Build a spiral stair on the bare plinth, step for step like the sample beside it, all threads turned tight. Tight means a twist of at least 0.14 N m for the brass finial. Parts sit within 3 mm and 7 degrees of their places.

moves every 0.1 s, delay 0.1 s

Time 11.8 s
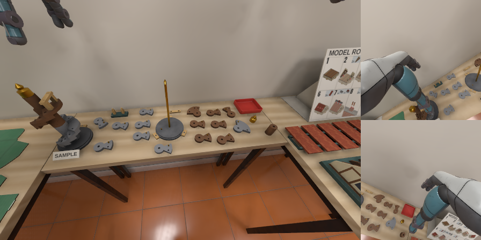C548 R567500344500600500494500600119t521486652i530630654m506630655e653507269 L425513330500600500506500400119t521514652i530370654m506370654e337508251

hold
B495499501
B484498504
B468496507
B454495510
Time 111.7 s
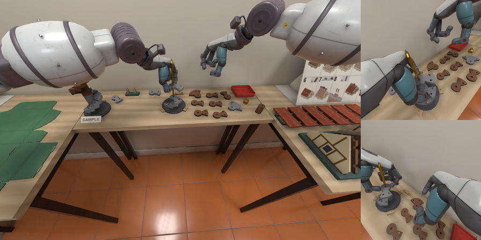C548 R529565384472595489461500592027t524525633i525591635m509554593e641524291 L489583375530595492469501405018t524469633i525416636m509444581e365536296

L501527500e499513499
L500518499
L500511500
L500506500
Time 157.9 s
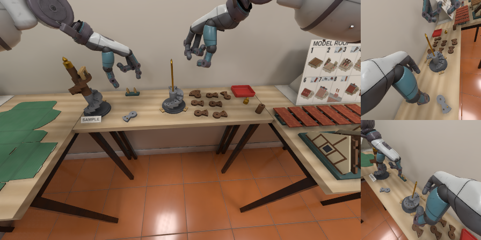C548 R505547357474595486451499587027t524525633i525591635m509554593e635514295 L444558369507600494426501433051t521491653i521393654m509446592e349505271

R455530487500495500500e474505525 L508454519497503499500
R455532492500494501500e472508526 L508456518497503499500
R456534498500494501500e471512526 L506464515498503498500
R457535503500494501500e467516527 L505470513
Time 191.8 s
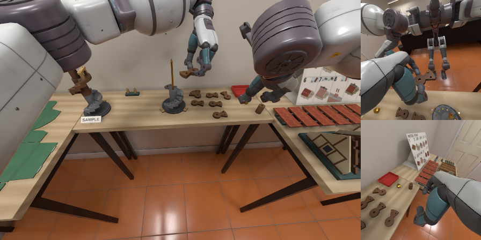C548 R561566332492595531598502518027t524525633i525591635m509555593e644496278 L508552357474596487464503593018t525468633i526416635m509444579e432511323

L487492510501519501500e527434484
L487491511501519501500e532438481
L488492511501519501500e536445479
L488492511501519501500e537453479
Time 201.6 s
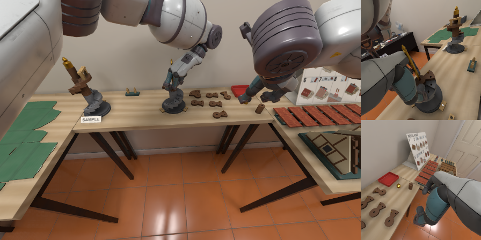C548 R561566332492595531598502518027t524525633i525591635m509555593e644496278 L489580374471596503553513583017t524468634i526416635m509445579e451497320

L500502500
hold
hold
Lt501494498i501505498
L500500500t500498500i500502500
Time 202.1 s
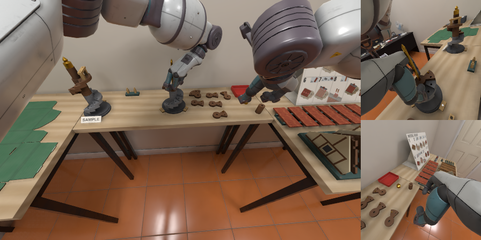C548 R561566332492595531598502518027t524525633i525591635m509555593e644496278 L489580375471596503553513583017t524468634i526416635m509445579e451497320

Lt500501500i500499500
hold
Lt500502500
Li500498500
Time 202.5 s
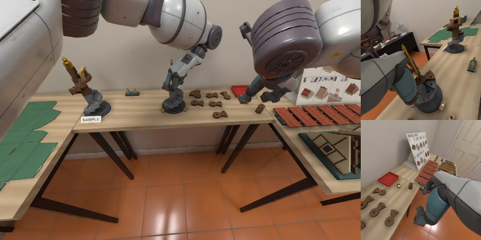C548 R561566332492595531598502518027t524525633i525591635m509555593e644496278 L489580374471596503553513583019t524469634i526415635m509445579e451497320

Lt500503500i499496500
Lt500505500i499495500m500501504
R502500500 L500498500m500501508
R510500501 L502491499m500502509e505491497
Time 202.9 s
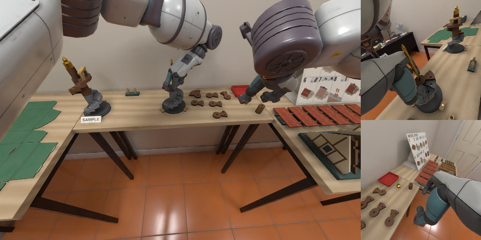C548 R561566332492595531598502518027t524525633i525591635m509555593e644496278 L489580374471596503553513583025t524474634i525410635m509446583e451497320

R519501501e518520485 L507485495500498500500i500499500m500500508e509486495
R528501501e524528478 L520483487500494500500m500500506e516486495
R531501502 L528487482500490500500m500499504e518491496
R525500502 L524491485500486500500e512497498
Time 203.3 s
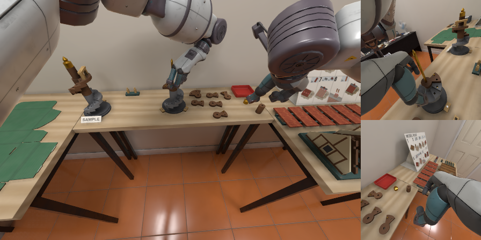C548 R571566333492595530598503518027t524525633i525591635m509555593e652505269 L496574370471596502547513588026t524474634i525410635m509446592e456492318

R515500501 L516496489500482500500
R506500501 L510499492500481500500
R502501501e503508498 L509500492500481499500e489512506
L509499492500480499500e483515507
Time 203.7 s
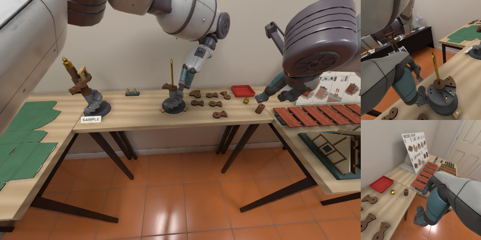C548 R576566334492595531598503518027t524525633i525591635m509555593e655508265 L502572365471595495522512597026t524474634i525409635m509446592e456494319

L509499492500480500500e480516506
L509500492500481500500e480515505
L509499493500481499500e479515505
L509499493500480499500e477514504
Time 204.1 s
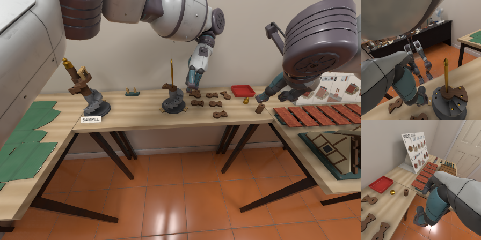C548 R576566333492595531598502518027t524525633i525591635m509555593e655509265 L506572361473596488495511599026t524474634i525409635m509446593e449500321

L509499492500480500500e476515504
L509499492500481500500e475515503
L509499492500481499500e474515503
L509499492500480499500e472515502
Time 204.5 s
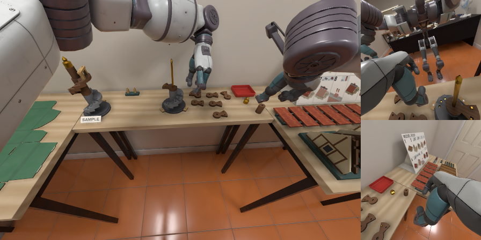C548 R576566333492595531598503518027t524525633i525591635m509555593e655509265 L511571358477596482468510594026t524474634i525409635m509446593e439505322

L508499492500480500500e472515501
R500500500 L508499492500480500500e473514501
L509499492500481499500e471513498
L509499492500481499500e470514497
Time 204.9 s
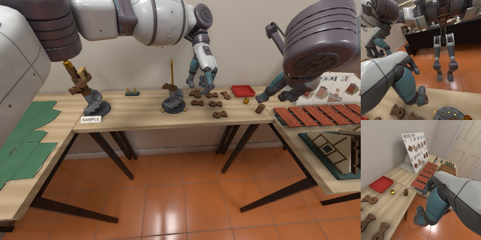C548 R576566334492595531598503518027t524525633i525591635m509555593e655509265 L515570354482596477443509582026t524474634i525409635m509446593e429510323

L508500492500480500500e471517498
L508498493501480500500e471520498
L509499492500481499500e471524497
L509499492500481499500e472518495
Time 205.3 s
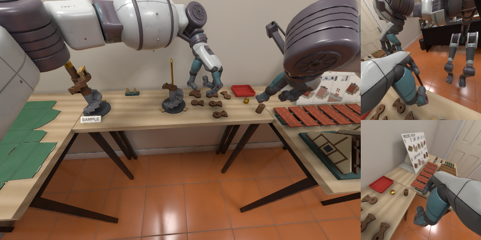C548 R576565333492595531598503518027t524525633i525591635m509555593e655509265 L519569350488596473423508563026t524474634i525409635m509446593e418517322

L508499491500480500500e474508494
L508498491500480500500e474500492
L509499491500480500500e477495492
L509498492501481499500e478490491
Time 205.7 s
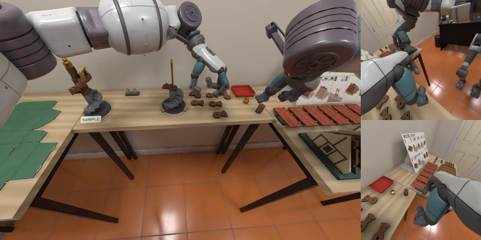C548 R576566333492595531598503518027t524525633i525591635m509555593e655509265 L523569347495596471408507538026t524474634i525409635m509446593e408518319

L509499492501481499500
L508498492500480500500
L508499491500480500500
L508499491500481500500e483482489
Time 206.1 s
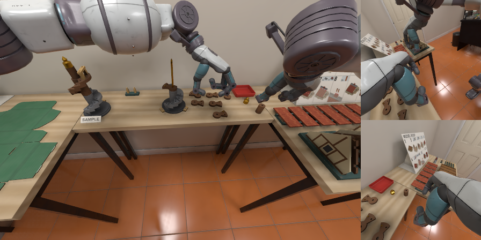C548 R576566333492595531598503518027t524525633i525591635m509555593e655509265 L527568343502596471401506511026t524474634i525409635m509446593e401513316

L508499491501481500500e487477489
L509498491501480500500e488474488
L509499491500480500500e492471488
L508498492500481500500e497467488
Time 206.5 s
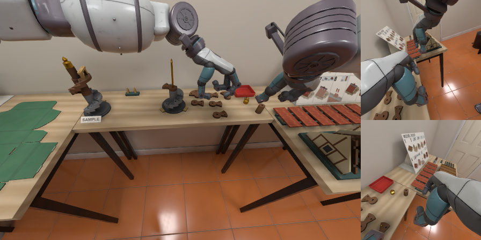C548 R576566334492595531598503518027t524525633i525591635m509555593e655509265 L531568339509596472402505483026t524474634i525409635m509446593e397502311

L508500493500481500500e501463487
L508502494501481500500
L508503496501481500500e508460486
L507505497500481500500e513464488
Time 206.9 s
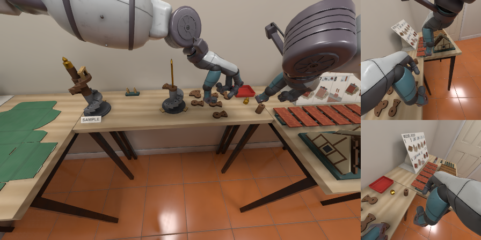C548 R576566334492595531598502518027t524525633i525591635m509555593e655509265 L535569337516596476410504457026t524474634i525409635m509446593e399486306

L507507498500481500500e518465489
L506509501501481501500e525461488
L506511503501481501500e536454485
L504513505500483501500e538459486
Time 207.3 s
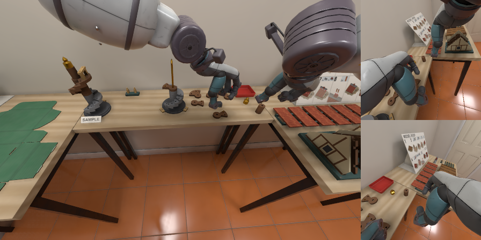C548 R576566334492595531598502518027t524525633i525591635m509555593e655509265 L538572337522596481425503434026t524474634i525409635m509446593e409471301

L503514506500485501500e526480495
L502519511500484501500e505513511
L501524517500482500500e488544525
L499531524500481500500e486555529
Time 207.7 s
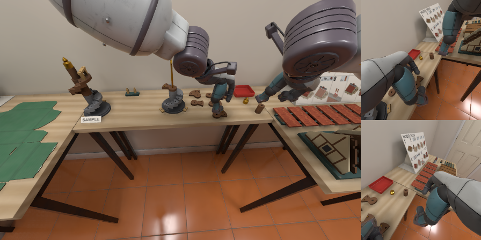C548 R576566334492595531598502518027t524525633i525591635m509555593e655509266 L539580342525596485443502418026t524474634i525409635m509446593e413474305

L498536529501481500500e493554527
L499535527501483500500e494555524
L500529522501486500500e497548519
L499522516500490500500e501531512
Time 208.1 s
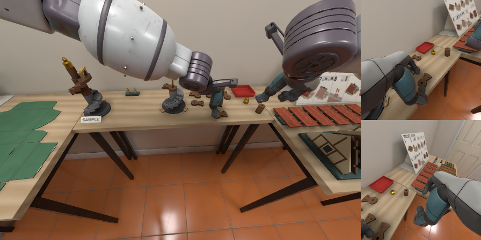C548 R576566333492595531598502518027t524525633i525591635m509555593e655509265 L539594353528596491464502407026t524474634i525409635m509446593e411495314

L498514511500493500500
L499507506501496500500
L500504502501498500500
L500502501
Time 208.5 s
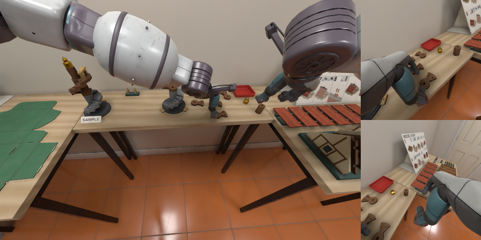C548 R576566334492595531598502518027t524525633i525591635m509555593e655509265 L539598356529596493471502404026t524474634i525409635m509446593e412500316

hold
hold
hold
L503506499
L506512499500499501500
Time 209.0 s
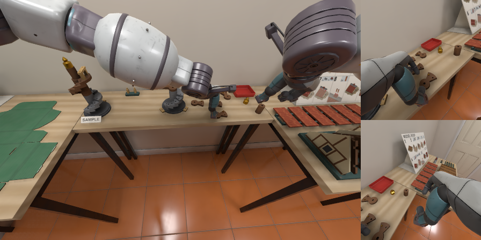C548 R576566334492595531598502518027t524525633i525591635m509555593e655509265 L539599356529596494471502404026t524474634i525409635m509446593e412501317

L507517498e510510506
L506519499e509512506
L503516499e503510504
L501510500
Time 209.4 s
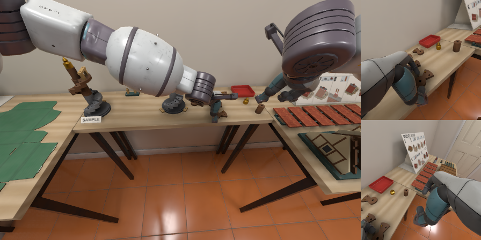C548 R576566334492595531598502518027t524525633i525591635m509555593e655509265 L541606356528596494472502404026t524474634i525409635m509446593e416506319

L500506500
L500503500
L500503500
hold
hold
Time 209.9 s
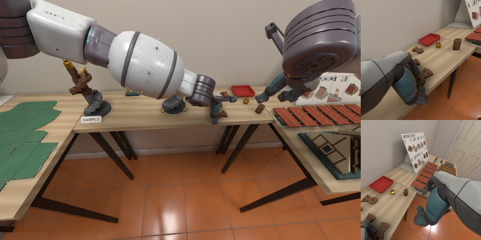C548 R576566334492595531598502518027t524525633i525591635m509555593e655509265 L541607356528596493472502404026t524474633i525409635m509446593e416506319

Lt499497500i500503500
Lt500493500i501507500
Lt500490500i501510500
Lt500499500i500501500
Lt500499500i500501499m500500498
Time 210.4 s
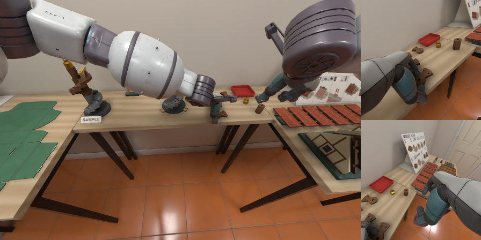C548 R576566334492595531598502518027t524525633i525591635m509555593e655509266 L541607356528596493472502404018t525469633i525416635m509446593e416506319

Lt500496499i501503498m500501496
Lt500495499i501505498
Lt500493499i501506498m500500496
Li501506498m500500496
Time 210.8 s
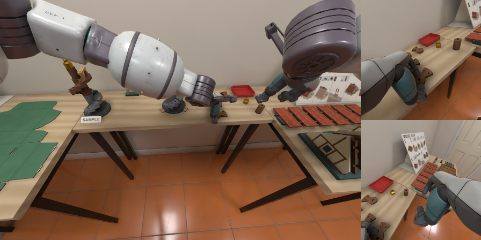C548 R576566334492595531598502518027t524525633i525591635m509555593e655509265 L541607356528596494472502404017t525469632i526416634m509446589e416506319

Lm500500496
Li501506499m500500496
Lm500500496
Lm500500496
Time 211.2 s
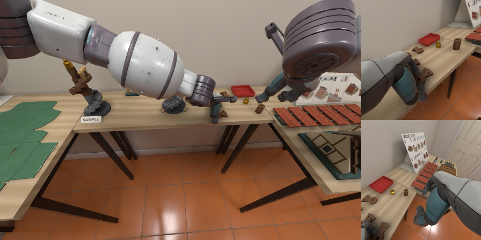C548 R576566334492595531598502518027t524525633i525591635m509555593e655509265 L541607356528596494472502404017t525468633i526416635m509446584e416506319

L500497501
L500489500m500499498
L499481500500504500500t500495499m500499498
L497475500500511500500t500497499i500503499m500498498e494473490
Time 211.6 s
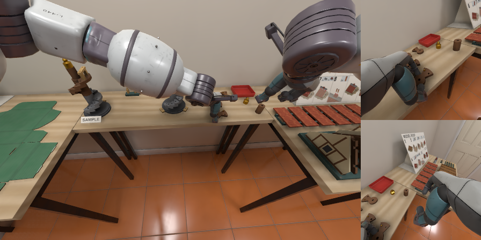C548 R576566333492595531598502518027t524525633i525591635m509555593e655509265 L541604355528596493471502404016t525468633i526417635m509445580e415503318

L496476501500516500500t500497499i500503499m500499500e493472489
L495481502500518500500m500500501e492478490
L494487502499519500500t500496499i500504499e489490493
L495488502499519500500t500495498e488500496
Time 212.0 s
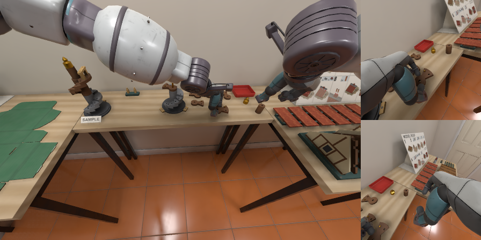C548 R576566334492595531598502518027t524525633i525591635m509555593e655509265 L539595356525596488450502413017t524468633i526417635m509445580e411495314

L495488503499519499500t500494498i501505498m500500499e484513499
L495488502499519499500i501506498e482522501
L495489501499519499500t501493498
L495488502500519499500
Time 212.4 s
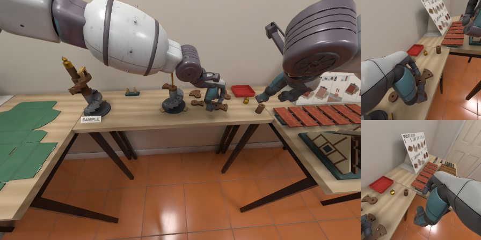C548 R576566333492595531598502518027t524525633i525591635m509555593e655509265 L537590356521596481428501430017t524468633i526417635m509445579e404502314

L495488501499520500500t501492497i501507497
L496488501499520500500
L496489501499519500500
L496489502499519500500e502525505
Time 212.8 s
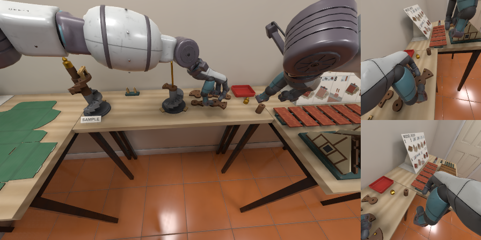C548 R576565333492595531598502518027t524525633i525591635m509555593e655509265 L535585356514596476411501454017t524468633i526417635m509445579e401516316

L496489501499519500500e505521505
L496488501499519500500e510516506
L496489501499519500500
L496488501499519500500
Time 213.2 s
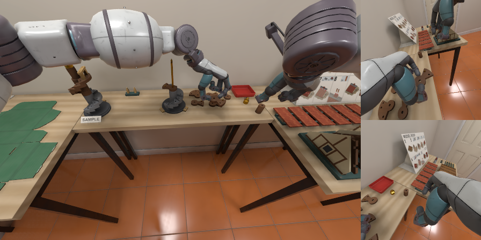C548 R576566334492595531598502518027t524525633i525591635m509555593e655509265 L533580356507596472402501480017t524468633i526417635m509445579e404523318

L496489501499519500500
L496488501500519501500
L496489500500519501500e520502507
L496489500499519501500e522500507
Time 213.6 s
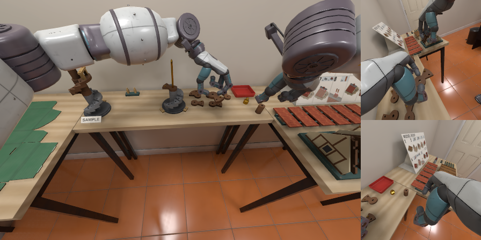C548 R576566334492595531598502518027t524525633i525591635m509555593e655509265 L531575357500596472400502508017t524468633i526417635m509445579e410527321

L497488501499519501500e523498506
L496488501500519501500e525497507
L496489500500519501500e524497506
R500500500 L496489500500519501500e524495505
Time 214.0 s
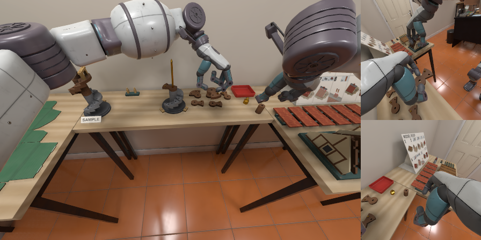C548 R576566333492595531598502518027t524525633i525591635m509555593e655509265 L528570357492596473406502535017t524468633i526417635m509445579e419527323

L496489501500519502500
L495489501500519502500
L493489501500519502500
L492488502500519502500e524489503
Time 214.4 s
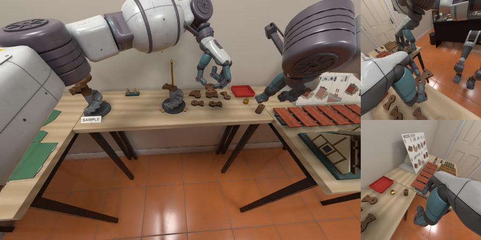C548 R576566334492595531598502518027t524525633i525591635m509555593e655509265 L526566357485596476420502559017t524468633i526417635m509445579e428525325

L491488503500519502500e522484501
L491488503500519502500e521485500
L490488503500519501500
L488489504500519502500
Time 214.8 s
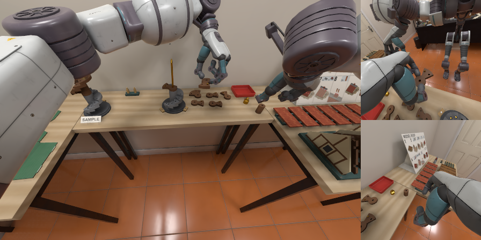C548 R576566334492595531598502518027t524525633i525591635m509555593e655509265 L522560359479596481439502579017t524468633i526417635m509445579e436520325

L487489505500519502500
L486489506501519502500e514478497
Re500501500 L485489506501519502500e515453492
L484487507501519502500e519439487
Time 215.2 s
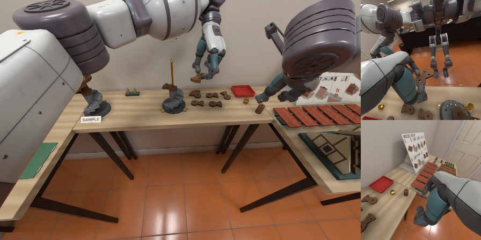C548 R576566334492595531598502518027t524525633i525591635m509555593e655509265 L516556361474596488463501593017t524468633i526417635m509445579e442511324

L483487507501519501500e524437484
L481487509501519501500e526439479
L479488510501518501500e527445477
L478487510501518501500e526454478
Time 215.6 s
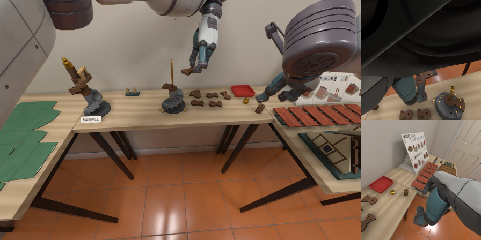C548 R576566334492595531598502518027t524525633i525591635m509555593e655509265 L508551365472596496490501599017t524468633i526417635m509445579e452486316

L477488510501519501500e523462479
L477488511501520501500e517470482
L477488511501519501500e509478487
L477488510501519501500e500483490
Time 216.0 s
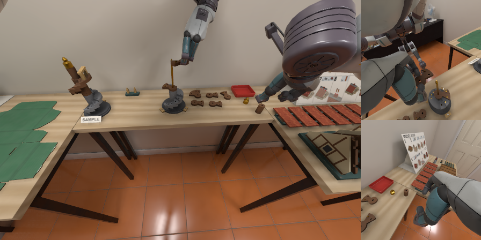C548 R576566334492595531598502518027t524525633i525591635m509555593e655509265 L498546370472596504517501598017t524468633i526417635m509445579e458473309

L479492509501517501500
L483496508501514501500
L488500506500510501500e489500501
L493504504500507501500t501493497i501506498e488505504
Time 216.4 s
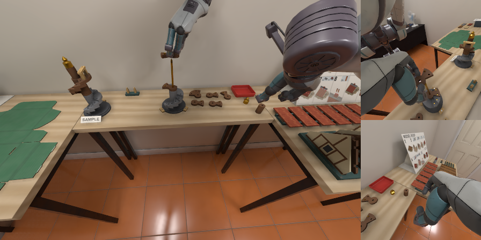C548 R576565333492595531598502518027t524525633i525591635m509555593e655509265 L490542374474596511539500592017t524468633i526417635m509445579e454470307

L496505502t501494498i501505499m500499500e491505504
L499504501t500496498i500503499
L500502500m500500501
Lm500501502
